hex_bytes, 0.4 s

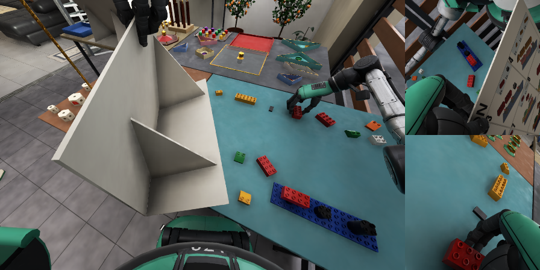R 404 425 422, 1 100 0, -94 1 33, 29, tips 15 21 125, 24 65 126, 6 65 126, -10 40 66, -21 39 60. L -91 75 243, -15 99 9, -84 -17 51, 0, tips 25 -41 124, 23 -54 127, 5 -43 120, -10 -43 56, -22 -42 51. Base. Head 3 44. Camera 1225, -1 82 57, 100 1 0

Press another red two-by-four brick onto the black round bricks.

A1D6AF6A17F57FE5E1E2D82395D77E7EA7647BE7F77687B48027FD7CF8068067CA800800800800800800FFF800800800800800800800800800800800800800800800800800800800800
